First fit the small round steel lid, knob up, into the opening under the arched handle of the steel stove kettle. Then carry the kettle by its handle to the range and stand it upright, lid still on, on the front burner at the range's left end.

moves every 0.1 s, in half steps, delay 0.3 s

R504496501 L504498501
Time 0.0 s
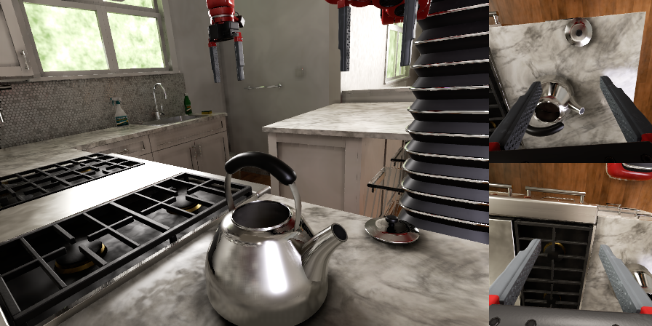C517 R490501454500600500578500437080e536439440 L554501367500600500578500437080e603436369

hold
R502498498
R497500494502500502500
R491504487503500504500
R486506482505498505500e496516480
R483510475505498507500e493524477 Le496500501
R478514470507498507500e493530473 Le496498501
R476522462507498507500e492534469 Le496496501
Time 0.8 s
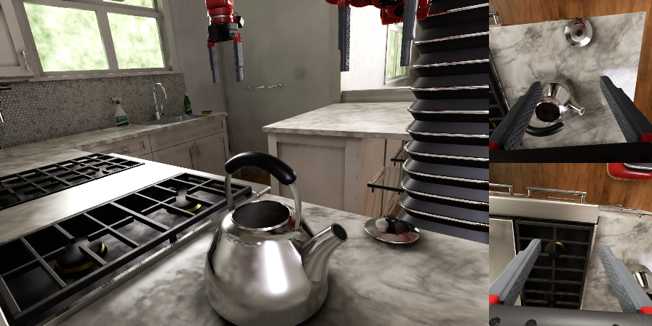C517 R488502452499600501578502437080e536439438 L554501367500600500578500437080e603436369

R475530454509496506500e491542465 Le496494501
R473540446509494506500e491550463 Le496494503
R476550437509494506500e492560461 Le494496501
R481566432509494506500e494570460 Le496498501
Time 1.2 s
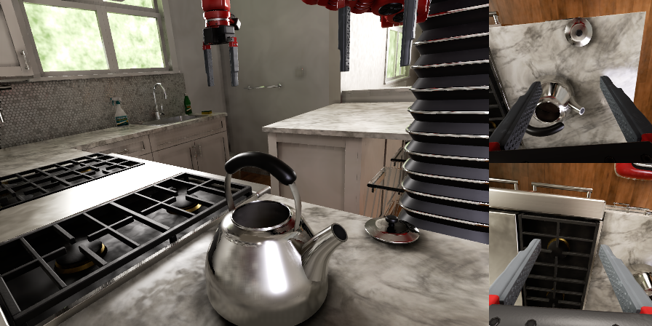C517 R484505447496600506578507438080e535444434 L554501367500600500578500437080e603436369

R485580423507494505500e494580460
R492594418505494503500e497588464
R502608414500498502500e500596469
R511620408494504503500e508604476
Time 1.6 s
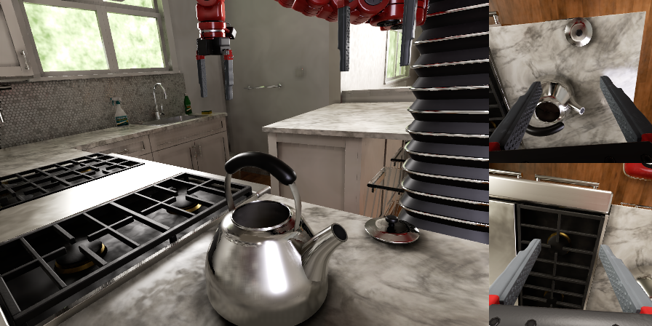C517 R480514437493599511580512441080e534454428 L554501367500600500578500437080e603436369

R521628406486514503500e510608488
R530630401478526502500e512610500
R541628398469540498500e514610518
R551620396462554495500e516608530
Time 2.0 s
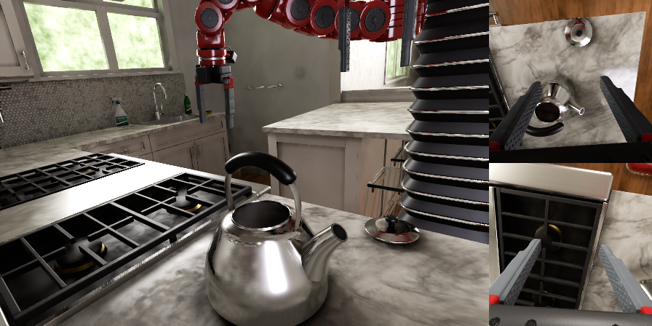C517 R481532423492599510579513441080e535469424 L554501367500600500578500437080e603436369

R559604395455566490500e519600543
R570588397452574483500e520592551
R583572402452576475500e521584557
R596558408455576466500e521578557
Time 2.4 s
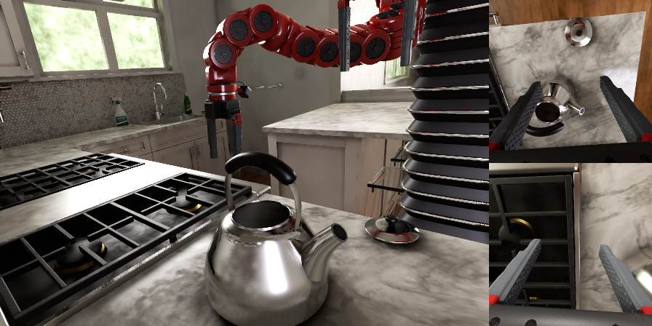C517 R487552407495600495562500422080e537486428 L554501367500600500578500437080e603436369

R608544414457574457500e524570559
R619536422462572450500e526566558
R629526432467568443500
R637514441474564438500
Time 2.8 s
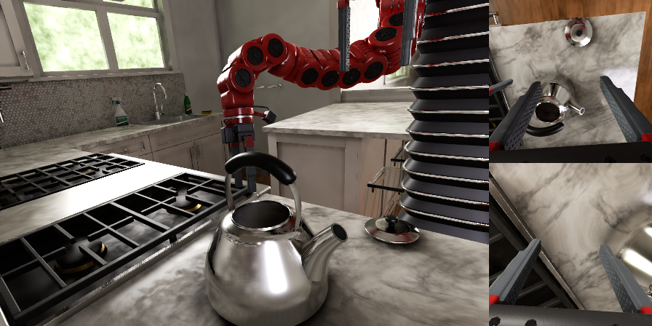C517 R500563392503596473525473407080e541499437 L554501367500600500578500437080e603436369

R643506452478558431500
R643498462484554430500
R641490469488548429500e527540546 Le498500500
R635486480493544430500e527534544 Le498498500
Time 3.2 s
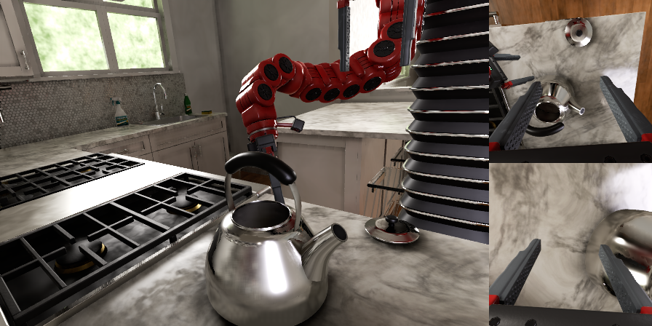C517 R521568383519587455481458411080e546508446 L554501367500600500578500437080e603436369

R627480484497538431500
R617476492502534435500
R603474494503528440500 L504498501
R589474499504524446500
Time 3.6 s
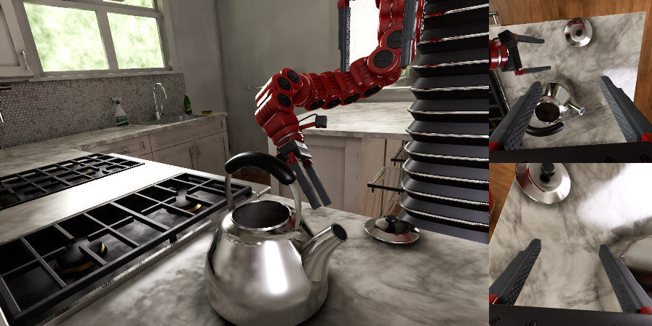C517 R541567379536575444446468422080e550514454 L554501367500600500578500437080e603436369

R573474500503520455500e515514524 L504498499
R562478502505516462500e514510518
R547482503505510471500e508506511
R533488502502506481500e505506505
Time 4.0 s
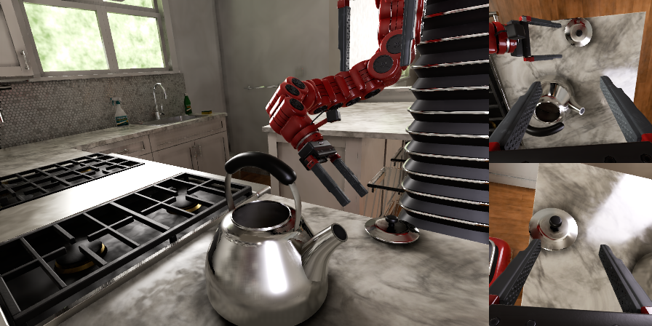C517 R556563378548563439428489431080e553518459 L554501367500600500578500437080e603436369

Re500502502
hold
R504496499500500498500
hold
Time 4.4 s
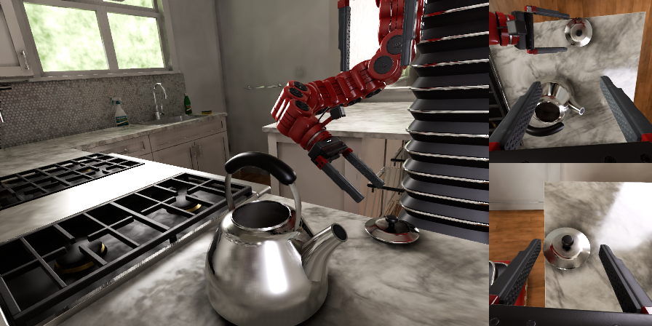C517 R562562379553558438424499435080e555519461 L554501367500600500578500437080e603436369

hold
hold
hold
R504496501
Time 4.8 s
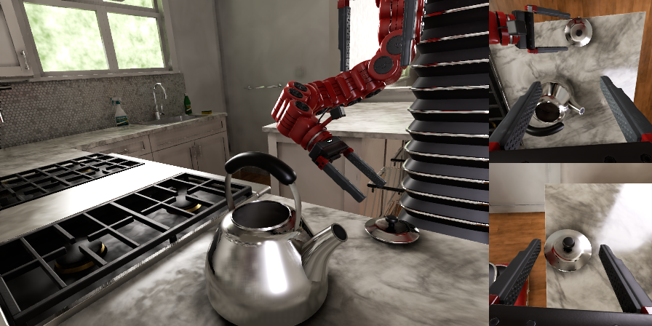C517 R562561378554557438424500435080e555519461 L554501367500600500578500437080e603436369

R504494501
hold
R504496501
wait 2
R511510492498500498460
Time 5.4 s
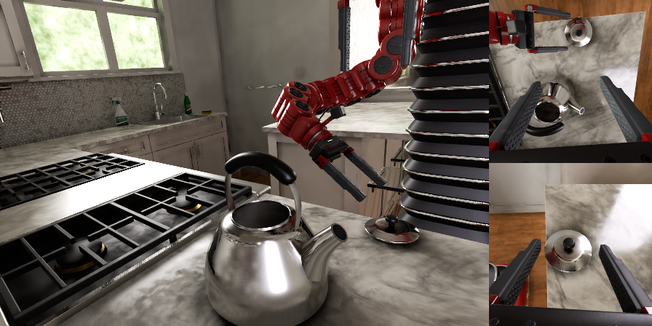C517 R562561379554557438424500435080e555519461 L554501367500600500578500437080e603436369

R521524480495500497460
R530540468493500493460
R538548462491500494465
R538552462491500494500
R536550467493500495500
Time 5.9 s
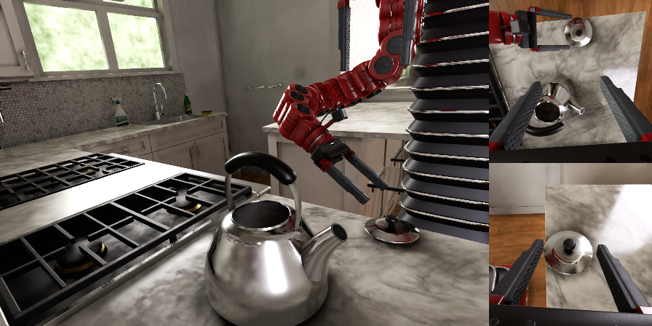C517 R564564376555555437424500435059e556522460 L554501367500600500578500437080e603436369

R528542474
R521530480
R512518488
hold
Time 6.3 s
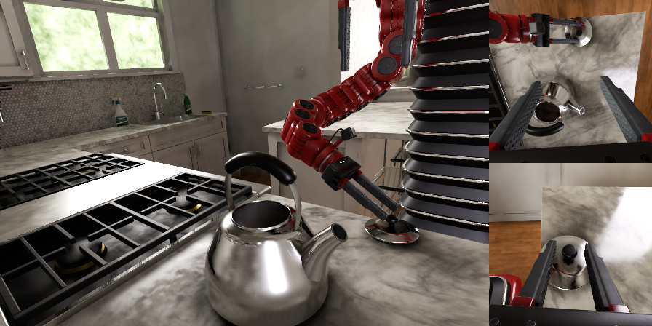C517 R570572371557550435425500434038e560529455 L554501367500600500578500437080e603436369

hold
R502500502500500500478
R502498502
hold
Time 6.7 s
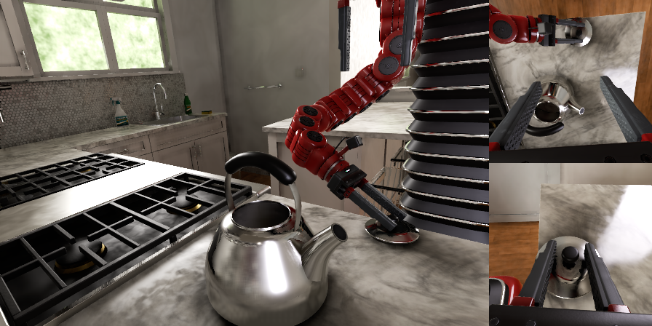C517 R571575369557550435425500434038e561530454 L554501367500600500578500437080e603436369

hold
hold
hold
R502498500500502500493
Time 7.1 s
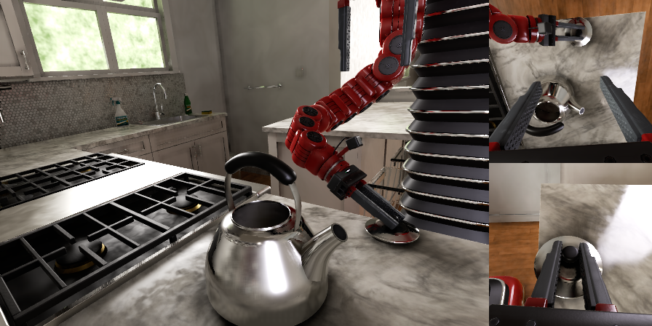C517 R571575369557550435425500434022e561530453 L554501367500600500578500437080e603436369

R502498500500502500504
hold
hold
hold
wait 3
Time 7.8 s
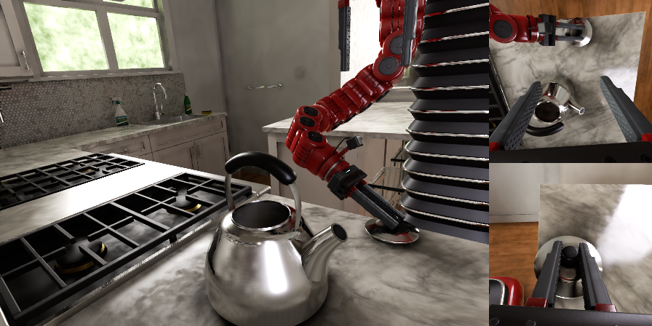C517 R571575369556550434424500435022e561530454 L554501367500600500578500437080e603436369

hold
R500476500
R494456501500504500500
R474436501500514500500
R453430501498526500500
R429434502498538500500
R417440502498544500500
R411446501498548498500
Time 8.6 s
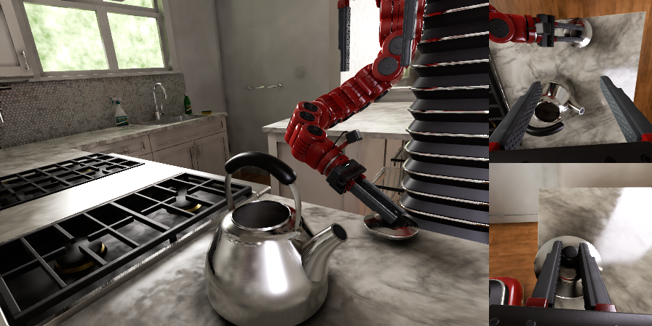C517 R569569369554551432422500438022e560527457 L554501367500600500578500437080e603436369

R407450504500550498500
R407450502498550498500e501482536
R407450504500550500500e503490528
R405450504498550500500e505492524
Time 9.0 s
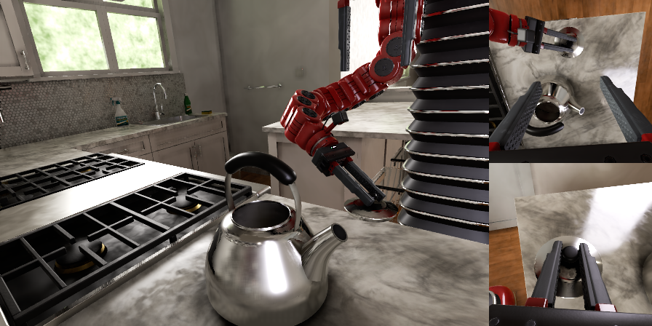C517 R556560369537550422410500457022e559522465 L554501367500600500578500437080e603436369

R405450504498550500500e501488518
R403450504498550500500e500486512
R403452506500550500500e499486506
R403448503498550502500e498486498
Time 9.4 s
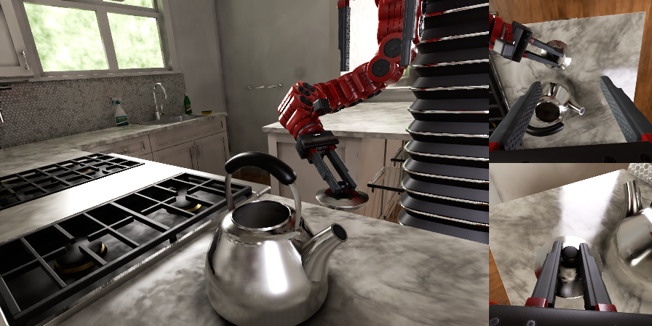C517 R541553369515550415402500482022e559520469 L554501367500600500578500437080e603436369

R404448496498550502500e493488483
R408454475498542500500e484490458
R415456451498532500500e472488430
R435466439498520500500
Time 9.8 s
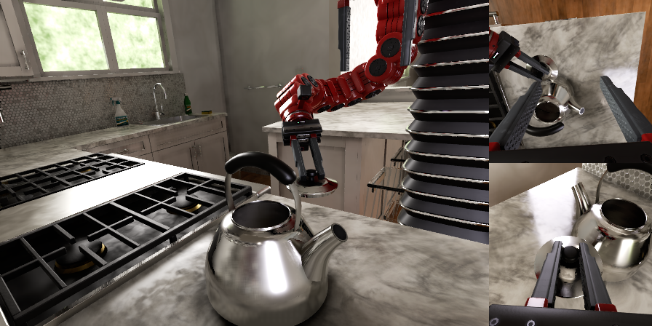C517 R525545370492550414400500509022e558517470 L554501367500600500578500437080e603436369

R456476441
R478490461
hold
hold
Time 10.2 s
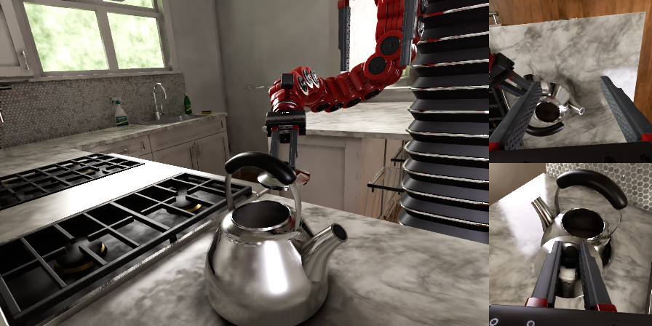C517 R512540363478550416403501525022e555516460 L554501367500600500578500437080e603436369

hold
hold
hold
hold
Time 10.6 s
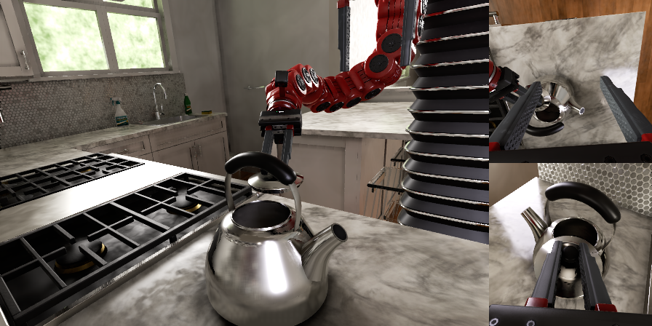C517 R510539360477550416404500527022e554516457 L554501367500600500578500437080e603436369

R497498486502500500500
R491498473504500499500
R481500453506500499500
R474504440508502498500
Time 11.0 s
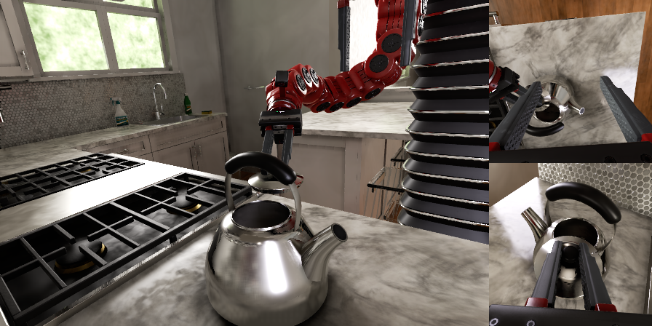C517 R510539359477550416404500527022e554516457 L554501367500600500578500437080e603436369

R473508432510502498500
R474506430510502498500
R478506439510502498500
R484506450
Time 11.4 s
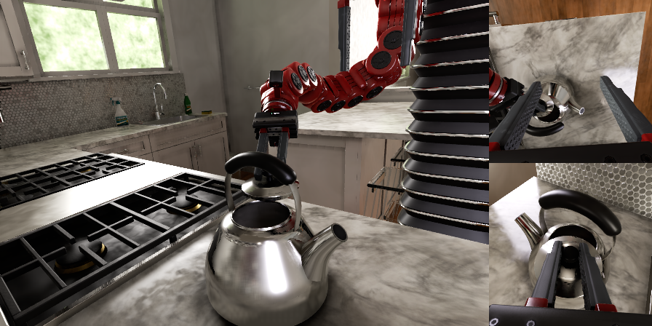C517 R506540351478553418404500526022e552514446 L554501367500600500578500437080e603436369

R491506465508500498500
R496512480510500498500
R498512492510500498500
R501510496
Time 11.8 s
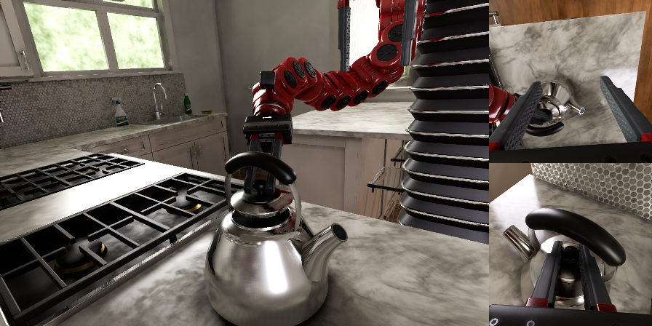C517 R503541342478556420404500527022e550511434 L554501367500600500578500437080e603436369

R501508496
R503504493
R501502496494500503500
R502502500489500504500
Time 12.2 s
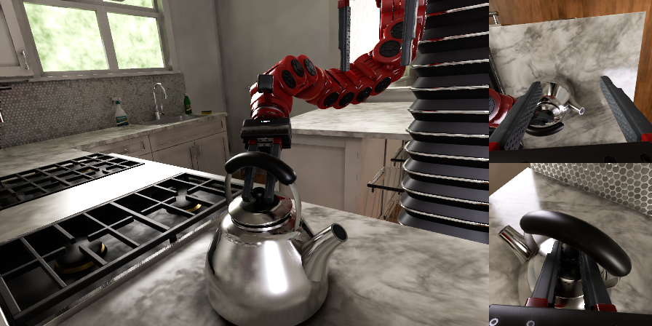C517 R502543341479560423404500527022e550510431 L554501367500600500578500437080e603436369

R505504503483500505500
R503504506479500506500
R503502504
hold
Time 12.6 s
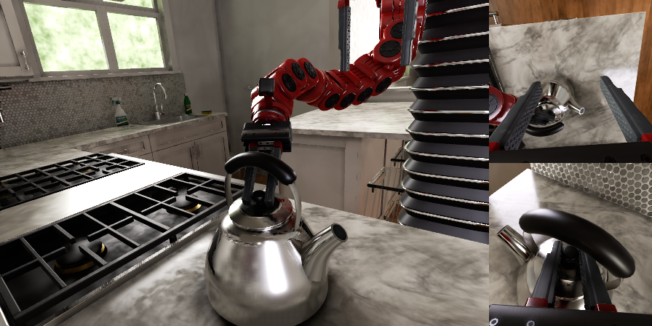C517 R502544341478556420404500527022e551513432 L554501367500600500578500437080e603436369

hold
hold
hold
R504498499498500500516
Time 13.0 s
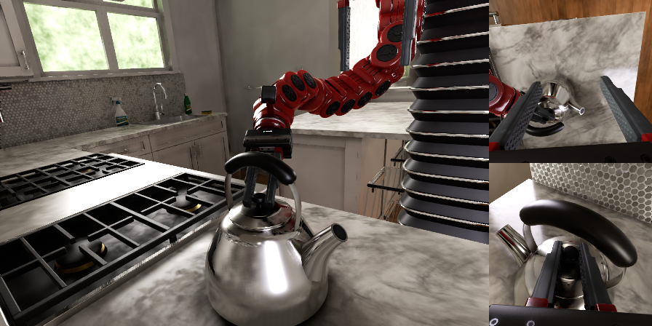C517 R502545341477550417404500526022e552516435 L554501367500600500578500437080e603436369

R504496499
hold
R502496502
R505492513
R510484533
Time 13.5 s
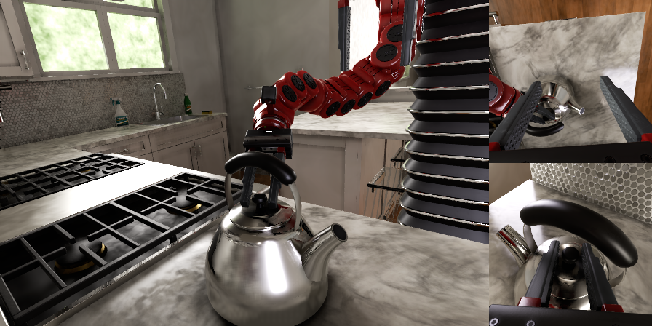C517 R502545341477550416404500526038e552517435 L554501367500600500578500437080e603436369

R518474562
R526464591
R529456598501494506500
R528456584503484514500
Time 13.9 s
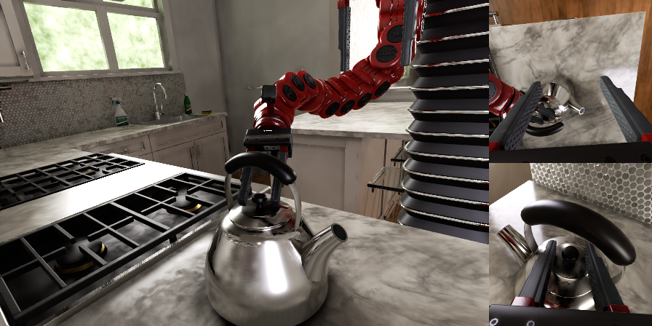C517 R503544343477550416404500527038e552517439 L554501367500600500578500437080e603436369

R518458553503472524503
R508464523504464530500
R500468500504460534504
R496472491504460534500
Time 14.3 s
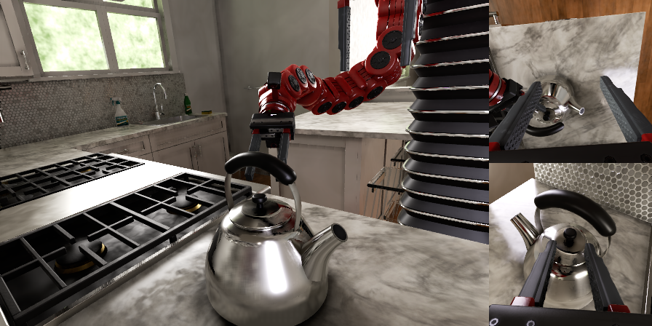C517 R506538357477550416403496524038e552516454 L554501367500600500578500437080e603436369

R498474488504460534500
R498474490503460534500
R498474490505460536500
R498476490505462536503
